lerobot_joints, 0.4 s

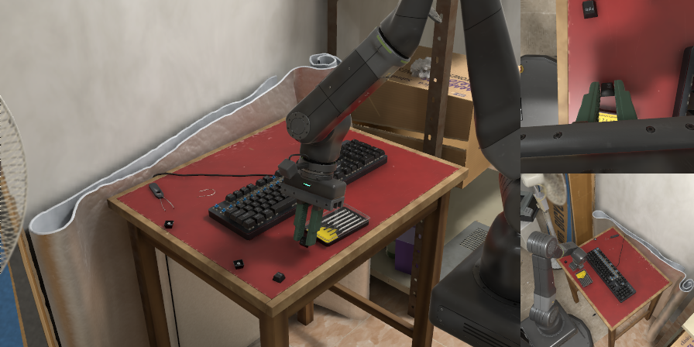R joints -31 31 107 26 38 94, 393 205 28, -4 30 -95, 99 11 0, 18. Torso joints 323. Base. Camera -246 918 710, 63 -60 -49, -71 -71 -5
{"j1.pos": -31.1, "j2.pos": 30.7, "j3.pos": 106.5, "j4.pos": 26.5, "j5.pos": 38.4, "j6.pos": 94.4, "grip.pos": 16, "t1.pos": 322.8, "forward.pos": 0.0, "left.pos": 0.0, "turn_left.pos": 0.0}

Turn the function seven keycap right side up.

{"j1.pos": -13.3, "j2.pos": 37.4, "j3.pos": 105.6, "j4.pos": 61.2, "j5.pos": 50.5, "j6.pos": 50.2, "grip.pos": 14, "t1.pos": 322.9, "forward.pos": -0.1, "left.pos": 0.2, "turn_left.pos": 0.0}
